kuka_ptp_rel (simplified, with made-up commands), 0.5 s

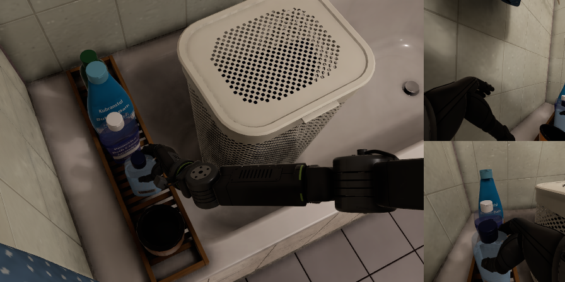R joints 13 19 -7 53 139 30 -41, 559 -428 153, 70 9 -71, 13 -99 0, 37, tips 13 14 104, 18 64 105, 3 65 105, -11 64 102, -23 60 92. L joints -11 14 -35 102 -40 -10 93, 421 -26 287, 39 -73 -56, -90 -17 -40, 81, tips 13 10 103, 18 -89 104, 3 -89 105, -11 -90 102, -24 -88 86. Torso joints 774. Camera 423 -74 1040, -2 -43 -90, -100 -2 3

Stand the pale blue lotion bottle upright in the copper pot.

R: PTP_REL {A1 -7.74, A2 4.51, A3 0.11, A4 26.55, A5 13.65, A6 17.22, A7 -12.22}
R: GRIP(22.8)
